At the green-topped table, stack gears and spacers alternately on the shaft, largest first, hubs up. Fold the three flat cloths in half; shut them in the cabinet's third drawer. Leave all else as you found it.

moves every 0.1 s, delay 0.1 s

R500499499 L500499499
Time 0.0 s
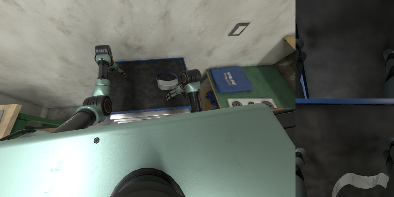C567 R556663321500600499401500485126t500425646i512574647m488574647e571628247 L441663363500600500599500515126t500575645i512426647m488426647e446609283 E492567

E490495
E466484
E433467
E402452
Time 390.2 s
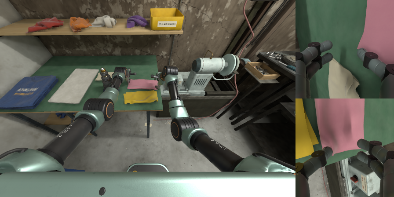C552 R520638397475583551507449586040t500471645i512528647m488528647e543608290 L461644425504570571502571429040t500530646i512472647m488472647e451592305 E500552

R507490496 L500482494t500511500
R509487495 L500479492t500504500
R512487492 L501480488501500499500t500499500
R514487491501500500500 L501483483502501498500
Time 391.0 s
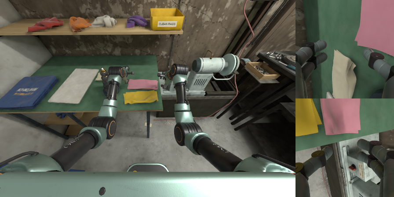C552 R532629390477581553507447584040t500471645i512528647m488528647e547613286 L461631410510566574504574433060t500540646i512462647m488462647e452609291 E500552

R521493476 L501492454504502495500
R521494475502500500500 L501493454504502496500
R521495475503501499500 L501494454505502496500
R519495475503501499500 L500494457507501496500
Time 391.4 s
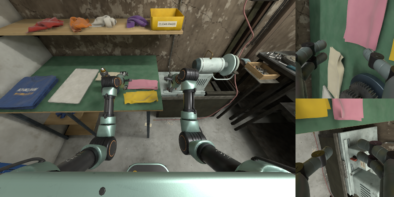C552 R541626380478579557508443582040t500471645i512528647m488528647e553620279 L461627391516560578507579438060t500540646i512462647m488462647e452623274 E500552

R518495474502501499500 L495495458509501496500
R517496475 L490496459511500497500
R515497475501500499500 L485497460512500497500
R515497475501500498500 L483497462512500497500
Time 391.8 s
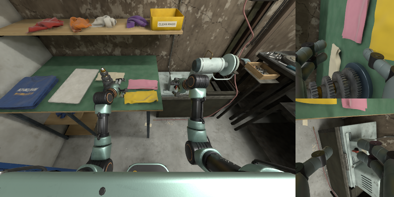C552 R549625369480578560508441580040t500471645i512528647m488528647e559625270 L459625372519547586511586451060t500540646i512462647m488462647e450631253 E500552

R515496474501501498500 L481498466511498500500
R514496473 L481500470511496503500
R514497473501500499500 L481500473511495506500
R514498473501500499500 L480500475510494507500
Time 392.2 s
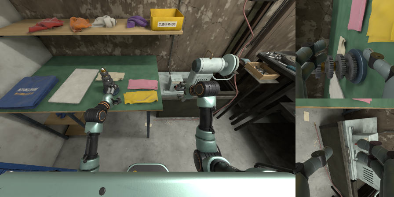C552 R555623358482577561507439579040t500471645i512528647m488528647e568629262 L450625358516532593511594466060t500540646i512462647m488462647e440634231 E500552

R511498474500501499500 L480500479509494507500
R509498478500501499500 L481500484508495506500
R507499481 L483501488507495505500
R506499484501500499500 L486500491505496504500
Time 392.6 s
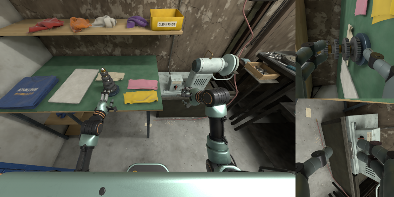C551 R560623347484577562507438578040t500471645i512528647m488528647e579630253 L441624350505520598503598479060t500540646i512462647m488462647e433631217 E500552

R505499488 L490500494504497503500
R503499491 L492500496503498502500
L495500497
hold
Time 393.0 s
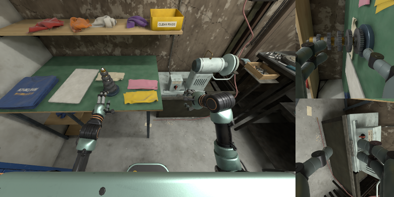C551 R562623343484576563506437578040t500471645i512528647m488528647e586629247 L437625348501515599500599485060t500540646i512462647m488462647e429629212 E500552

hold
hold
hold
B500500503
B500499510
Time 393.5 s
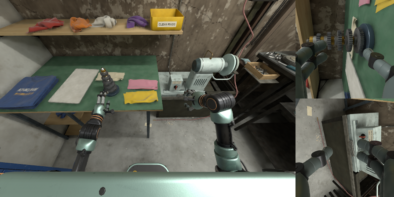C551 R562623343484576563506437578040t500471645i512528647m488528647e587629247 L437625348501515599500599485060t500540646i512462647m488462647e429629212 E500552

B499498517
B499497523
B499496529
B499495536
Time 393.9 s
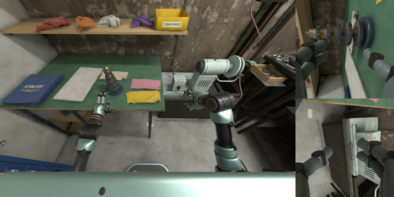C552 R562623343484576563506437578040t500471645i512528647m488528647e587629247 L437625348501515599500599485060t500540646i512462647m488462647e429629212 E500552

B499495542
B499494548
B498494554
B498493559
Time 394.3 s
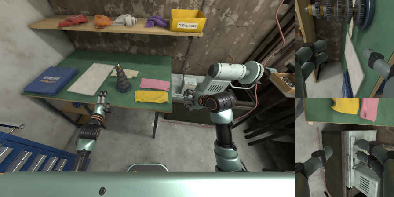C551 R562623343484576563506437578040t500471645i512528647m488528647e587629247 L437625348501515599500599485060t500540646i512462647m488462647e429629212 E500552

R500499498 B498492562
B498491569
B498491571
B499491574
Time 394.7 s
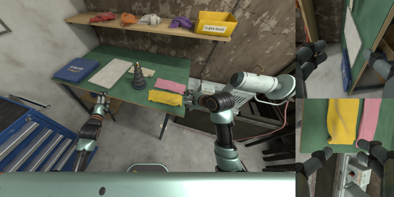C551 R562623343484576563506438578040t500471645i512528647m488528647e587629247 L437625348501515599500599485060t500540646i512462647m488462647e429629212 E500552

B499491578
B498491579
B497490580
B498490582
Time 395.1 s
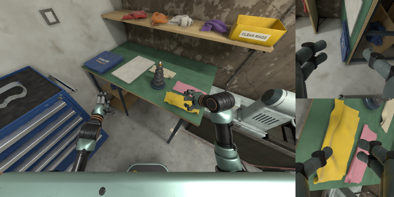C552 R562623343484576563506438578040t500471645i512528647m488528647e587629247 L437625348501516599500599484060t500540646i512462647m488462647e428629212 E500552

B498489585
B498490582
B498490581
L500499499 B498490582
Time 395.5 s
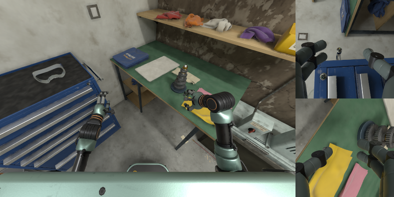C551 R562623343484576563506438578040t500471645i512528647m488528647e587629247 L437625348501515599500599485060t500540646i512462647m488462647e428629212 E500552

B498490581
B498491578
B498491575
B498491570
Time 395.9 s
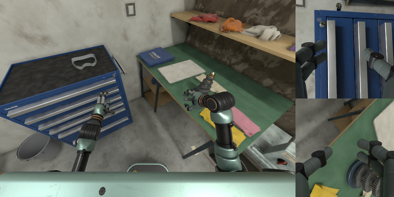C551 R562623343484576563506438578040t500471645i512528647m488528647e587629247 L437625348501515599500599485060t500540646i512462647m488462647e429629212 E500552

B498491568
B498492564
B498493559
B499494553
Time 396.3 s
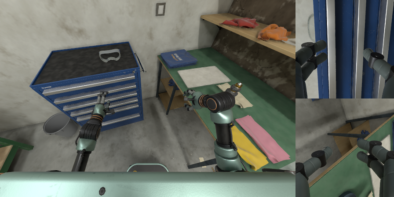C551 R562623343484576563506438578040t500471645i512528647m488528647e587629247 L437625348501515599500599485060t500540646i512462647m488462647e429629212 E500552

B499494547
B499495542
B499496537
B499496531
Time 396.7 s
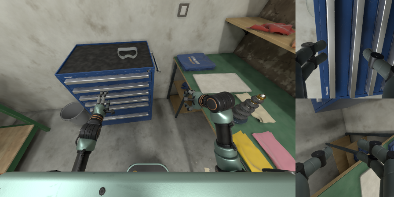C552 R562623343484576563506438578040t500471645i512528647m488528647e587629247 L437625348501515599500599485060t500540646i512462647m488462647e429629212 E500552

B499497523
B499498517
B500499510
hold
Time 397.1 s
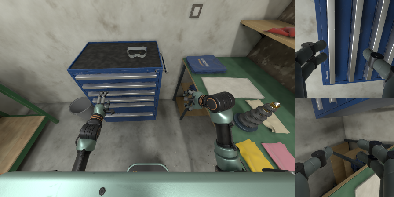C551 R562623343484576563506438578040t500471645i512528647m488528647e587629247 L437625348501515599500599485060t500540646i512462647m488462647e429629212 E500552

hold
hold
hold
L500502501
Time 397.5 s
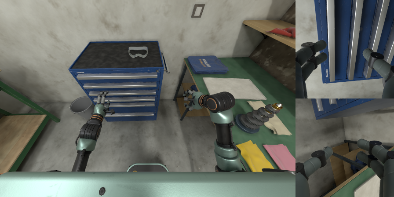C552 R562623343484576563506438578040t500471645i512528647m488528647e587629247 L437625348501515599500599485060t500540646i512462647m488462647e429629212 E500552

L499506505501501500500
L499512511502501500500
L498517515
L498522518502500500500
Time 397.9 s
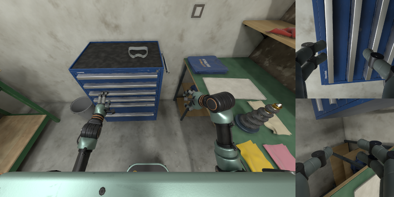C551 R562623343484576563506437578040t500471645i512528647m488528647e587629247 L437628351502514599500599486060t500540646i512462647m488462647e429630214 E500552

L499526522503500500500
L499530524503500500500
L499530523503500500500
L499523517
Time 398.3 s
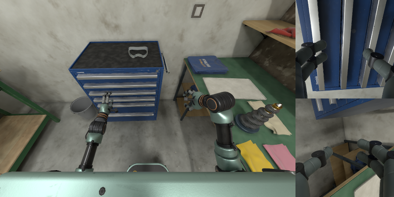C551 R562623343484576563506437578040t500471645i512528647m488528647e587629247 L436639360502510599500599490060t500540646i512462647m488462647e433632223 E500552

L499514510501500500500
L500510507501500500500
L500510506501500500500
L499510507501499500500
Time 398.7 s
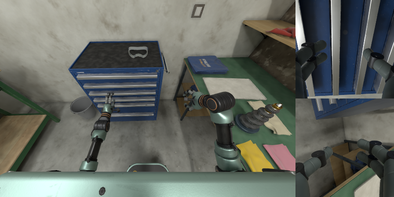C552 R562623343484576563506437578040t500471645i512528647m488528647e587629247 L436647366502508600500600492060t500540646i512462647m488462647e435633229 E500552

L500510508
L502516511502500500500
L502521514503500500500
L502523514503499500500
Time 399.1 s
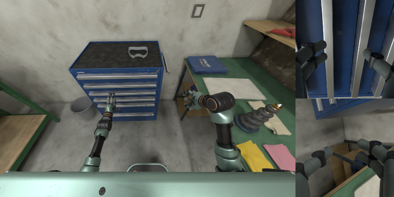C551 R562623343484576563506437578040t500471645i512528647m488528647e587629247 L436653371500505600500600495060t500540646i512462647m488462647e436633234 E500552

L502521513502498500500
L503517510502498500500
L503514507502498500500
L502509504
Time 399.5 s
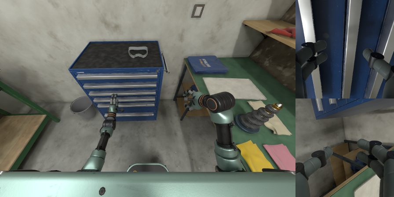C552 R562623343484576563506437578040t500471645i512528647m488528647e587629247 L437663377498501600500600499060t500540646i512462647m488462647e439633244 E500552

L501505503
L500502501500499500500
L500500500
hold
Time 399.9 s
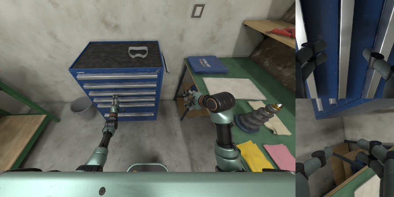C552 R562623342484576563506437578040t500471645i512528647m488528647e587629247 L438666378497500600500600500060t500540646i512462647m488462647e441633247 E500552

hold
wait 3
L499499499
hold
hold
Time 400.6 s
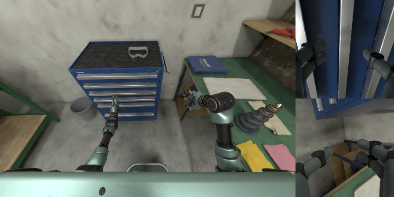C552 R562623343484576563506437578040t500471645i512528647m488528647e587629247 L437666378496500600500600500060t500540646i512462647m488462647e441633247 E500552

L500499502
L500499505
L500498509
L499499511
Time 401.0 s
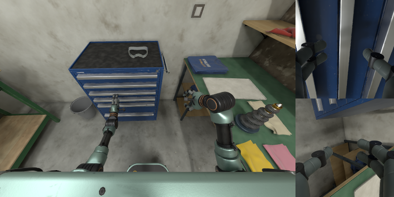C552 R562623343484576563506437578040t500471645i512528647m488528647e587629247 L437666380496500600500600500060t500540646i512462647m488462647e441633249 E500552

L499499513
L499499514500501500500
L500498515
L500499514
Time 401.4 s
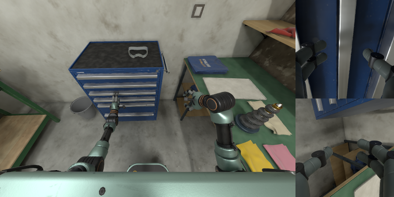C552 R562623343484576563506437578040t500471645i512528647m488528647e587629247 L437666386497500600500600500060t500540646i512462647m488462647e440631255 E500552

L500499513
L500499512
L500499509
L499499505
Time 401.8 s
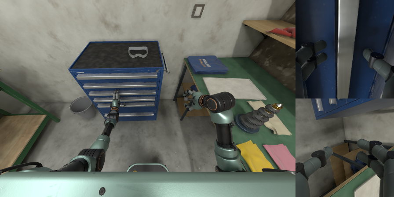C552 R562623342484576563506437578040t500471645i512528647m488528647e587629246 L437666392497500600500600500060t500540646i512462647m488462647e440629262 E500552

L499499502
hold
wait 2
Lt500495500i500505500m500505500
hold
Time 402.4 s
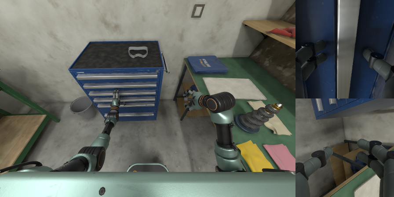C552 R562623342484576563506437578040t500471645i512528647m488528647e587629246 L437666393497500600500600500060t500540646i512462647m488462647e440628265 E500552

Lt500495500i500505500m500505500
Lt500495500i500505500m500505500
Lt500495500i500505500m500505500
Lt500495500i500505500m500506500
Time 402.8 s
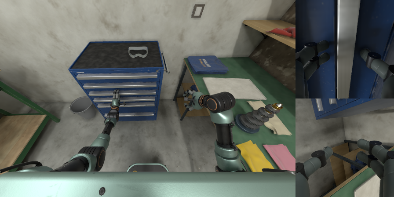C552 R562623342484576563506437578040t500471645i512528647m488528647e587629246 L437666393497500600500600500049t500534646i512468647m488467647e440628265 E500552

Lt500494500i500505500m500506500
Lt500494500i500505500m500506500
Lt500494500i500505500m500506500
Lt500494500i500505500m500506500
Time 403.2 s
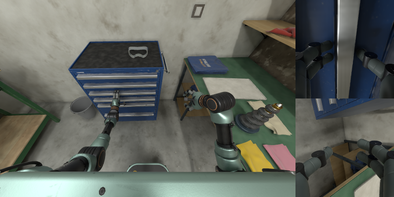C552 R562623342484576563506437578040t500471645i512528647m488528647e587629246 L437666393497500600500600500036t500527646i512473647m488474647e440628265 E500552

Lt500494500i500505500m500506500
Lt500494500i500505500m500506500
Lt500494500i500505500m500506500
Lt500494500i500505500m500506500
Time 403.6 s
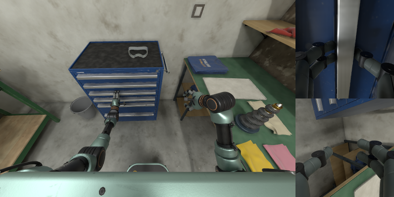C552 R562623342484576563506437578040t500471645i512528647m488528647e587629246 L437666393497500600500600500023t500520646i512479647m488481647e440628265 E500552

Lt500494500i500505500m500501500
Lt500494500i500506500m500500499
Lt500499500i500501500m500503499
Lt500489495i500510496m500513496
